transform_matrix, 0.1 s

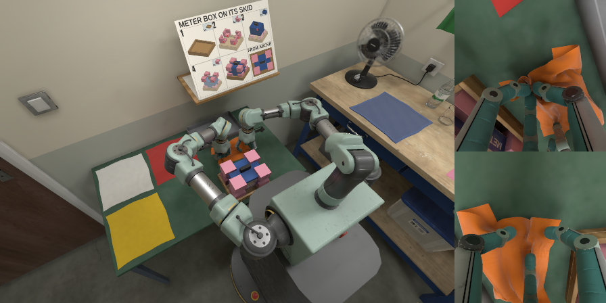R 528 -82 33, -1 0 -100, -80 60 1, 47, tips 0 -32 147, 27 16 147, -27 16 147. L 538 72 50, 6 1 -100, 100 -5 6, 2, tips 0 12 145, 6 -4 143, -7 -4 143. Base. Camera -51 368 993, 51 -29 -81, -50 -87 0
right matrix: -0.604 -0.797 -0.012 0.528 -0.797 0.604 -0.003 -0.082 0.010 0.007 -1.000 0.033; gripper: 0.047; thumb: 0.000 -0.032 0.147; index: 0.027 0.016 0.147; middle: -0.027 0.016 0.147
left matrix: 0.045 0.997 0.063 0.538 0.999 -0.045 0.007 0.072 0.010 0.062 -0.998 0.050; gripper: 0.002; thumb: 0.000 0.012 0.145; index: 0.006 -0.004 0.143; middle: -0.007 -0.004 0.143
base: 0.000 0.000 0.000

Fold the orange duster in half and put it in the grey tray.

right matrix: -0.604 -0.797 -0.010 0.528 -0.797 0.604 -0.004 -0.082 0.009 0.006 -1.000 0.022; gripper: 0.048
left gripper: 0.017; thumb: 0.000 -0.010 0.132; index: -0.018 0.010 0.123; middle: 0.017 0.010 0.123
